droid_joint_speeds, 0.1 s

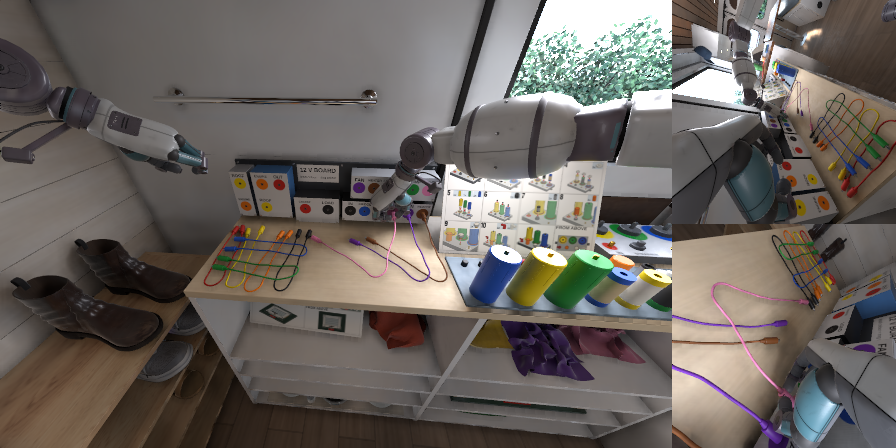R joints 145 38 -120 89 102 -50 -49, 869 -189 49, 33 -39 -86, 8 92 -39, 1, tips 25 43 133, 27 72 135, 9 56 78. L joints 129 74 -77 106 116 -57 -79, 756 336 254, 65 -6 -76, 8 100 0, 14, tips 24 -34 133, 26 -83 135, 9 -54 93. Torso joints 288. Base. Head 0 35. Camera 263 0 453, 81 0 -58, 0 -100 0

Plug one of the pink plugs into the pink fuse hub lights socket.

[-0.02, -0.02, 0.01, -0.05, 0.02, -0.01, -0.02, 1.00, 0.000, 0.016, -0.010, 0.001, -0.013, -0.010, 0.000, 0.000, 0.000, 0.00, 0.00, 0.00, -0.01, 0.00, 0.00, -0.01, 0.88, 0.000, 0.000, 0.000, 0.000, 0.000, 0.000, 0.000, 0.000, 0.000, 0.000, 0.000, 0.000, 0.00, 0.00, 0.00]
